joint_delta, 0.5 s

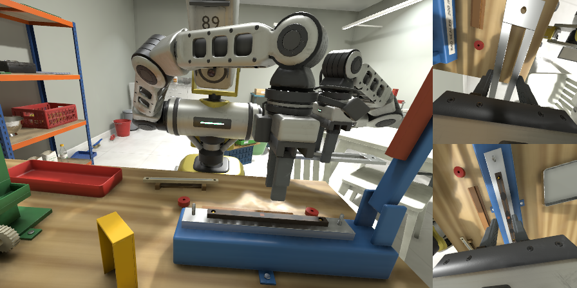R joints 127 -17 -114 46 -40 92 -33, 444 120 132, -1 1 -100, 100 0 -1, 30. L joints 146 76 -105 132 -52 110 -29, 249 281 126, 0 0 -100, -100 -1 0, 49. Torso joints 220. Base. Camera 742 23 295, -95 -1 -32, -3 100 7

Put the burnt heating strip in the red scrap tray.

R488495495489492496494500 L500499500499501500500490 B500500500
